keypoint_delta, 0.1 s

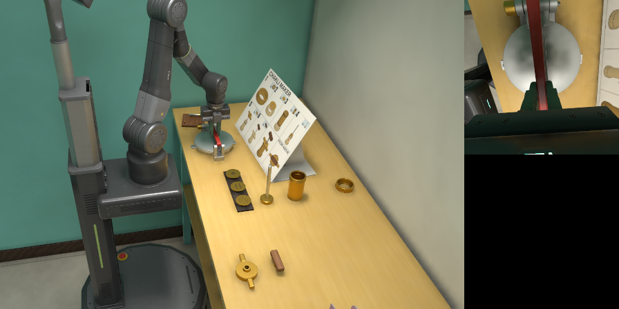R -29 1072 1633, 0 100 0, 97 0 24, 15. Base. Camera 1153, 2 58 81, 100 -4 0

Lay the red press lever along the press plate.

R502509500514501505485501497 B500500500
